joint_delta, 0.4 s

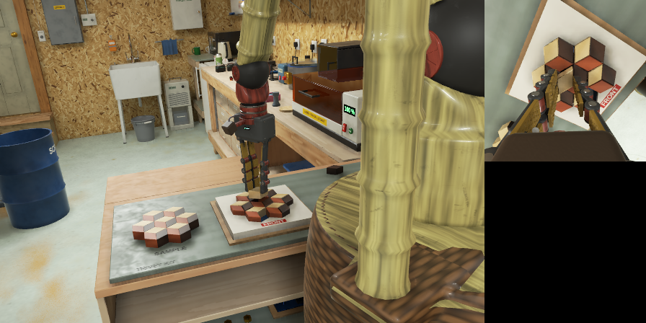R joints 7 22 38 95 1 25 69, 546 -62 89, 1 0 -100, -97 -24 -1, 25. Torso joints 389. Base. Camera -221 449 499, 80 -49 -35, -55 -83 -7

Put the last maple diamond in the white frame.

R502498501503498502511490 B500500500
